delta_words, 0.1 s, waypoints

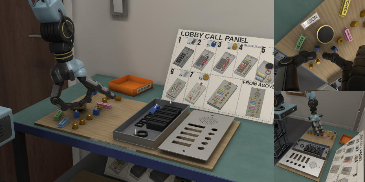R -204 508 1196, 16 98 7, 91 -18 37, 16, tips 0 -21 158, 30 123 158, 0 19 160, -30 125 157. Camera 557, 0 35 94, 100 -1 0

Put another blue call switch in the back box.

R left 2 down 15 away 2 ccw 3 open 1t500500500i500502498m500499500r500499500
